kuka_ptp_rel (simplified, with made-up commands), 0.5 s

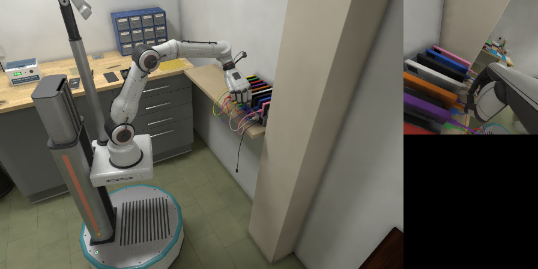R joints -22 24 79 -69 93 85, 700 102 985, 18 1 -98, 22 -98 3, 0, tips 25 56 155, 26 76 158, 9 62 101, -14 57 91, -30 56 81. Torso joints 392. Base. Camera 271 -1059 1728, 13 78 -61, 98 -18 -1

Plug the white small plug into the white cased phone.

PTP_REL {A1 -0.35, A2 0.50, A3 -0.58, A4 -0.12, A5 0.37, A6 0.05}
SET_index({index_x 0.9, index_y -2.0, index_z -1.1})
SET_middle({middle_x 0.3, middle_y 0.3, middle_z -6.6})
SET_ring({ring_x 0.3, ring_y 0.8, ring_z -7.0})
SET_little({little_x -0.4, little_y 2.1, little_z -5.5})
